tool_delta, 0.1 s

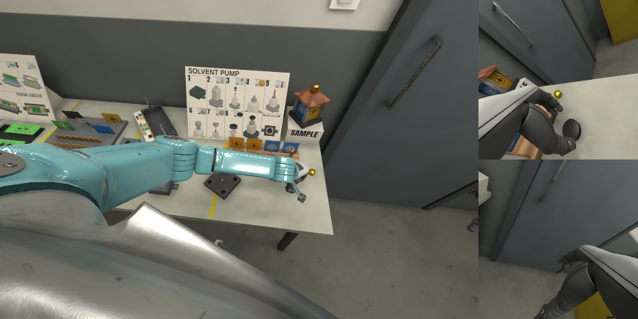R 603 475 187, 0 100 0, 63 0 78, 96, tips 15 -12 123, 24 105 124, 6 106 125. L 205 637 352, 1 100 2, -73 2 -69, 54, tips 15 -12 125, 24 -81 126, 6 -82 125. Base. Camera 677, 0 81 59, 100 0 0

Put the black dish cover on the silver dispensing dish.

R500500500t500500500i500500500 L500502505500500500499t500500500i500500500m500500500
